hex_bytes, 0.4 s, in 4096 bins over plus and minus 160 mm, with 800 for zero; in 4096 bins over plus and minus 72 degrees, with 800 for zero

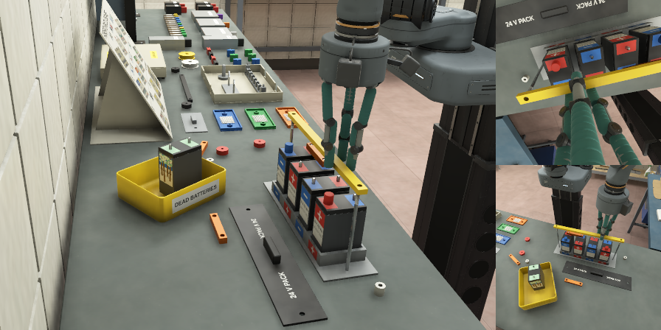R 168 395 830, 0 100 0, -71 0 71, 25. Camera 561, 2 45 90, 100 -4 0

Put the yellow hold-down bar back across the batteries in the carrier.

8047FC86D800800800E45
